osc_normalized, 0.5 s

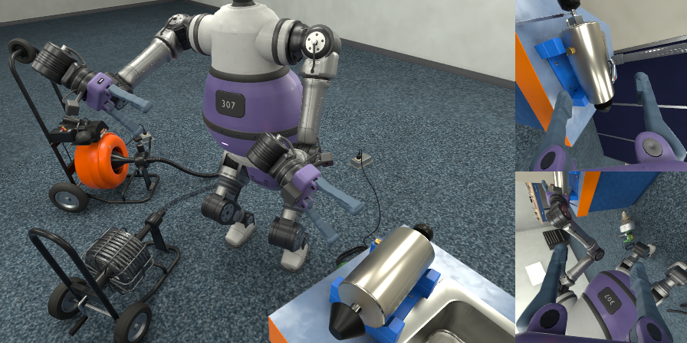R 517 -1 244, -28 74 -61, -12 -66 -74, 100. L 521 494 135, 27 90 -34, 10 33 94, 100. Camera 955 587 575, -68 -43 -59, -50 87 -5

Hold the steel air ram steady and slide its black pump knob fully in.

done
